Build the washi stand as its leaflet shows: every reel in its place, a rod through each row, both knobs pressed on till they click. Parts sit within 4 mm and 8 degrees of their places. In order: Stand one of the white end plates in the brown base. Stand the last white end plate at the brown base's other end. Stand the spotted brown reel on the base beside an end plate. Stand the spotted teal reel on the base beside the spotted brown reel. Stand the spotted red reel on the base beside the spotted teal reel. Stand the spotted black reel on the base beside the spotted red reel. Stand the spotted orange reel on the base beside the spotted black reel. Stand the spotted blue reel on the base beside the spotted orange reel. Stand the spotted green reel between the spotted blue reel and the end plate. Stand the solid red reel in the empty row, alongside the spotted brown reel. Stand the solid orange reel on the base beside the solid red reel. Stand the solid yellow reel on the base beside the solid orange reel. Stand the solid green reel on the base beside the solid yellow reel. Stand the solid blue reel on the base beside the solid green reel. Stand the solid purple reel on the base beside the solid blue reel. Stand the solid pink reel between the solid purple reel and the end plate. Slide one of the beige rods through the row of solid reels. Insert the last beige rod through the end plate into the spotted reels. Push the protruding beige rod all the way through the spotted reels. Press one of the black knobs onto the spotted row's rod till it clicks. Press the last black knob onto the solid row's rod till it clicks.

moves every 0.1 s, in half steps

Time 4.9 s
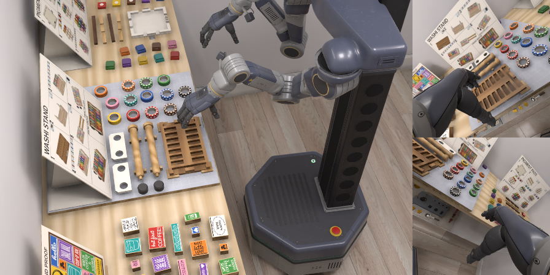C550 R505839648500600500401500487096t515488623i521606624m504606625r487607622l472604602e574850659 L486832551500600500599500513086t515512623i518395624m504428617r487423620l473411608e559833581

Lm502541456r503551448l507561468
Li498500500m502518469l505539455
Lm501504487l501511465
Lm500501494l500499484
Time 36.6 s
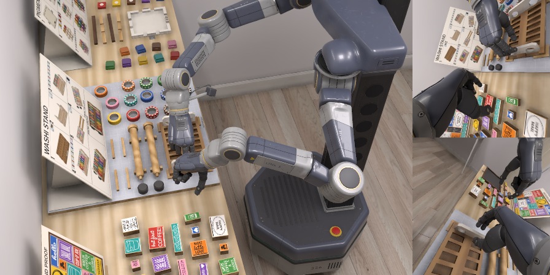C550 R478842526500600498512498401031t515523624i524569625m507569625r490542559l478539553e500800623 L480828483481594472583500445034t515487624i515420626m506456574r490460566l479461560e582801466

R496444539t500488500m499514500r500497504
R496464529r500498504l500500502
R498482514r500499505l500501503
Ri499500500
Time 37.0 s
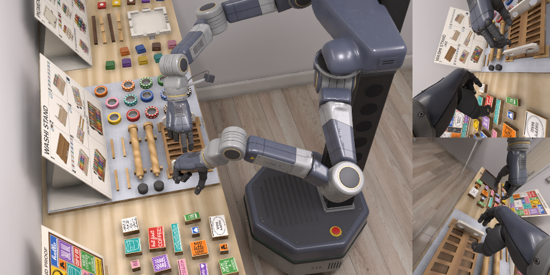C550 R477836531500600498512498401050t515514624i524579625m506579625r490540564l478540557e498797629 L480828483481594472583500445034t515487624i515420626m506456574r490460566l479461560e582801466

Rl500500503
hold
hold
Rt500497500i500504501m500496498
Rt500489501i497513502m499483489
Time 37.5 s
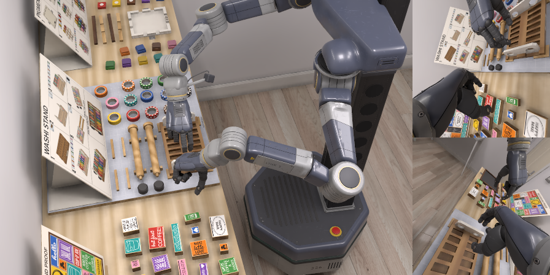C550 R477836531501600499512499401052t515513624i523582626m506577624r490540566l478539559e498797628 L480828483481594472583500445034t515487624i515420626m506456574r490460566l479461560e582801466

Rt500480500i495521500m499470471
Rt500478499i494521498m500470458
Rt500484498i494513497m501484465
Rm501495480
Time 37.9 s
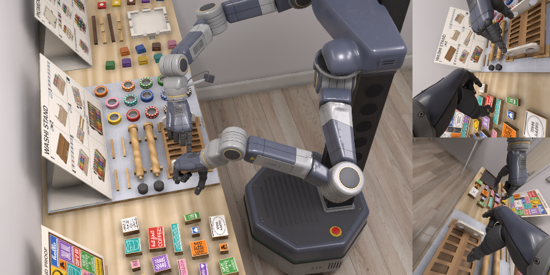C550 R477836531501600499512499401071t515489623i516605624m506544580r490540566l478539559e498797628 L480828483481594472583500445034t515487624i515420626m506456574r490460566l479461560e582801466

Rm500499492
Rm500499496
R503498505500500503500t500504501i500497501
R500498516502502507500t500512502i500489502
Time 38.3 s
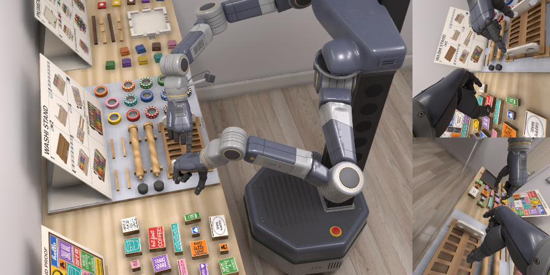C550 R477836531499600499512499401069t515490624i515604624m506543574r490540566l478539559e498797629 L480828483481594472583500445034t515487624i515420626m506456574r490460566l479461560e582801466

R497498531501506514500t500516501i500488501
R490498560502512525500t500513500i500487500e494500569
R483500586503516537500t500510500i500490500e495496594
R480500605503516542500t500504500i500494500l501500500e503496609
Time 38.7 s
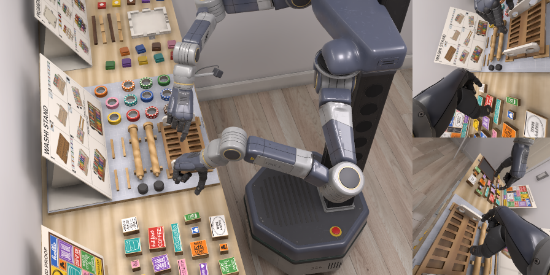C550 R473836546477597502502502400044t515507625i515587625m506543574r490540566l478539559e497797643 L480828483481594472583500445034t515487624i515420626m506456574r490460566l479461560e582801466

R478502614503518545500t500512500i501488500m500500498r500500498l501500499
R477506615503518545500t500503500i500498500m500501500r500500501l501500500
R478512614503518542500t500510500i500492500m500500499r500500499l500500499
R477534609504518541500t500496500i500504500m500500501r500500501l500500501
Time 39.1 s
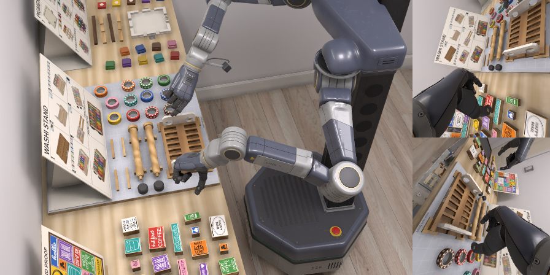C550 R466838572447584509487502401032t515515625i515580625m506544573r490540565l479539559e503800667 L480828483481594472583500445034t515487624i515420626m506456574r490460566l479461560e582801466

R479556598504516541500e559556575
R484572576504514535500i500505500e563566552
R488576553503510527500
R494562529503506515500
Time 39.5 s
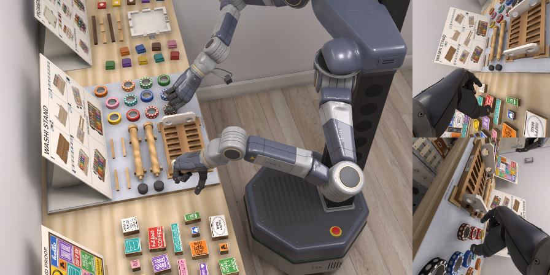C550 R462853587430570516478500403040t515509625i515584625m506543574r490540566l479539559e517814680 L480828483481594472583500445034t515487624i515420626m506456574r490460566l479461560e582801466

R499540513502504507500
R502518504
hold
hold
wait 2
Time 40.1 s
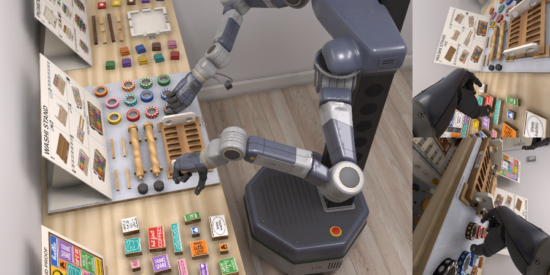C550 R462856587429568517477500403040t515509625i515585625m506543574r490540566l479539559e520818680 L480828483481594472583500445034t515487624i515420626m506456574r490460566l479461560e582801466

R500510503499500502500t500506500i500495500
R499520502
R499522502i500495500
R502520501t500504500i500495500
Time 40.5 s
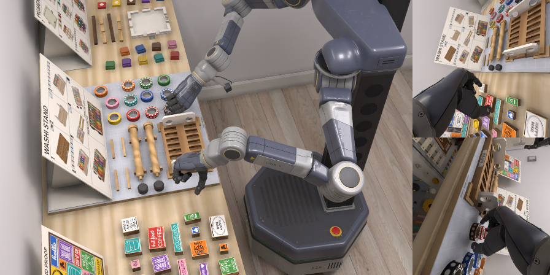C550 R461860587429568517477500403033t515514625i515580625m506544574r490540566l479539559e522820680 L480828483481594472583500445034t515487624i515420626m506456574r490460566l479461560e582801466

Ri500495500
R502502501t500503500i500495500
Rt501504500i500495500
R502496501t501505500i500495500
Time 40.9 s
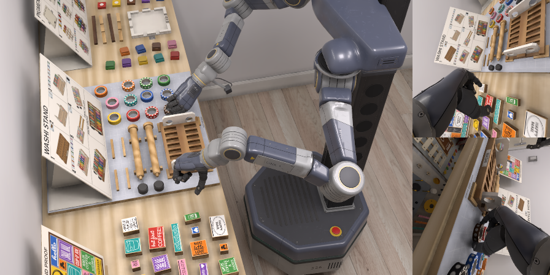C550 R462861587429568517477500403028t515516625i515575626m506543574r490540566l479539559e522821680 L480828483481594472583500445034t515487624i515420626m506456574r490460566l479461560e582801466

R500484500498500499500t501501500i500498500
R501464496495502496500t500507499i500493499m500500499r500500499l500500499
R503438479485514487500t500513497i501487497m500500497r500500497l500500497e469482481
R503418457474524475500t501517497i502484496l501500497e457486458
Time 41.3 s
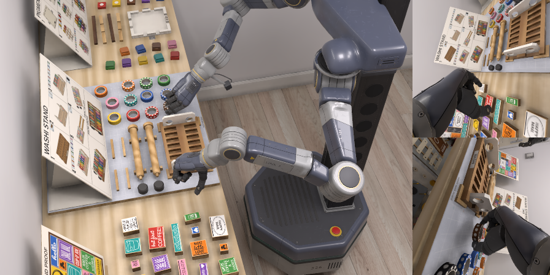C550 R462854585433572516472496404026t515518625i515574626m506543573r490540565l478539558e519819678 L480828483481594471583500445034t515487624i515420626m506456574r490460566l479461560e582802466

R506420439467530468500t501513497i502487497m500500497r500500497e457494436 L502498501
R506436429462534464500t501515497i502486497m500500497r500500497l501501498e462502422
R507462422461536463500t501516497m500500497l501500498e471510417
R507482419461536463500m500500497r500500497l500500498e480514416
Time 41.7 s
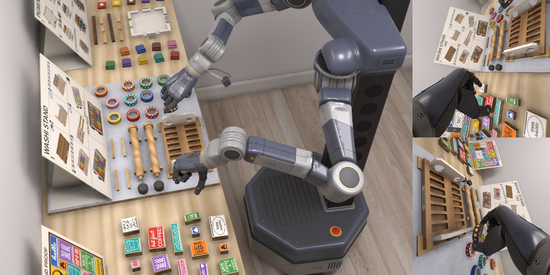C550 R464841569458591507446482418026t515518624i516573625m506544569r490540561l479540555e511819662 L479828483481594472583500445034t515487624i515420626m506456574r490460566l479461560e582801466

R508492417462536464500m500500497r500500497l500500498e489514419
R509496420462534464500e496514425
R509498420461534463500m500500497r500501497l500501498e501514429
R509502420461536463500e505512433
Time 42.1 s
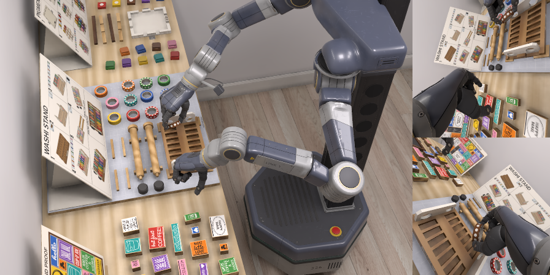C550 R466840550486598487421481442026t515518624i516573625m506544565r490540558l479540553e509822645 L480828483481594472583500445034t515487624i515420626m506456574r490460566l479461560e582801466

R507510424461536466500e511514441
R508520430461536466500m500501498r500501499l500501499
R507532440464534466500
R507540453467528471500
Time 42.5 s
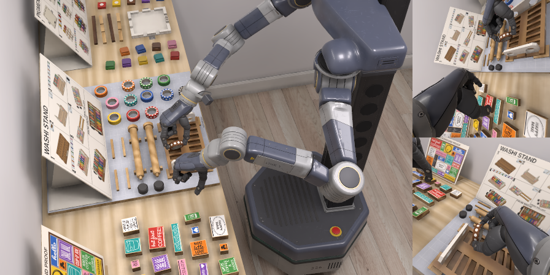C550 R468845532506592460405493470026t515518624i516573625m506544563r490541557l478541551e513826633 L480828483481594472583500445034t515487624i515420626m506456574r490460566l479461560e582801466

R505538470477520480500r499501499
R503528487488510490500
R503514497494504498500
hold
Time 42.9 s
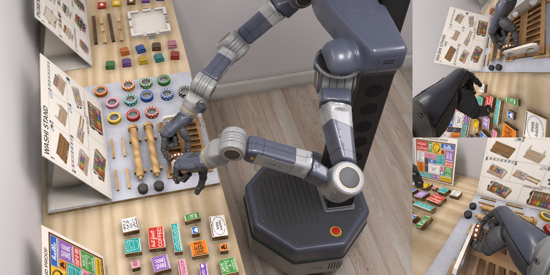C550 R469851527510586449402500480026t514518624i516573625m506545563r490542556l478542551e516829631 L480828483481594472583500445034t515487624i515420626m506456574r490460566l479461560e582801466

hold
hold
hold
R499502504
R499506504503502500500
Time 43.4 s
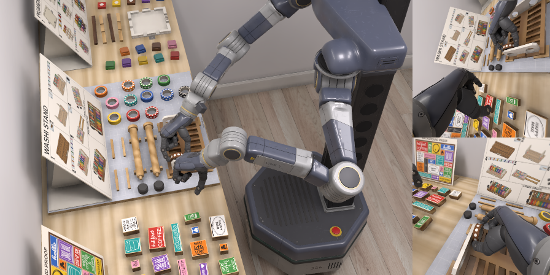C550 R469852528510586450402499480026t514518624i516573625m506545563r490542556l478542551e517829631 L480828483481594472583500445034t515487624i515420626m506456574r490460566l479461560e582801466

R502508504
R502504501
R502502501t503516497r500501500
R501500498
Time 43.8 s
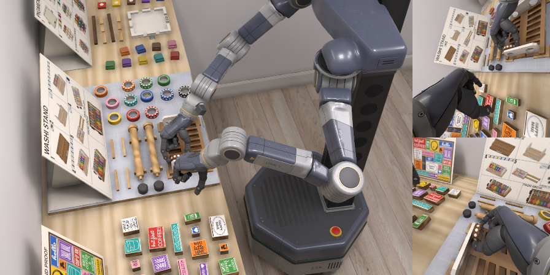C550 R469853528510586450402500481026t515518624i516573625m506545563r490542556l478542551e517830631 L480828483481594472583500445034t515487624i515420626m506456574r490460566l479461560e582801466

R503502500497500500500
R502504504493500499500
R500506506489500498500
R501506508489500498500
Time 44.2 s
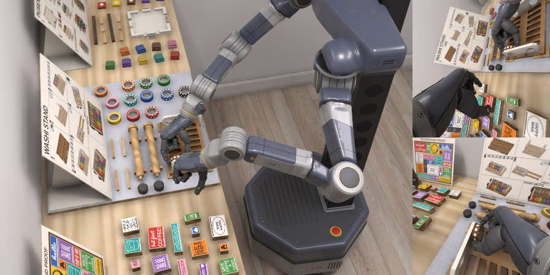C550 R469855528511583445402500481026t516518624i516573625m506545563r490543556l478542551e518831632 L480828483481594472583500445034t515487624i515420626m506456574r490460566l479461560e582801466

R501506508489500498500
R500504506489502498500
R502502504t501515497
R503500503497500500500
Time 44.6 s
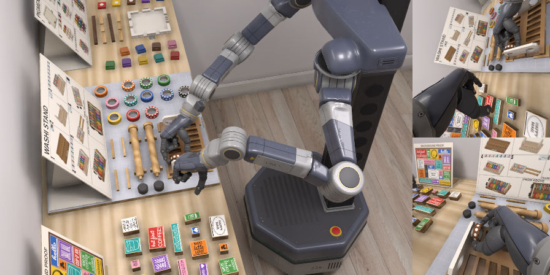C550 R469855528511580440402500481026t516518624i516573625m506545563r490543556l478542551e521834634 L480828483481594472583500445034t515487624i515420626m506456574r490460566l479461560e582801466

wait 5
R502500501
hold
hold
hold
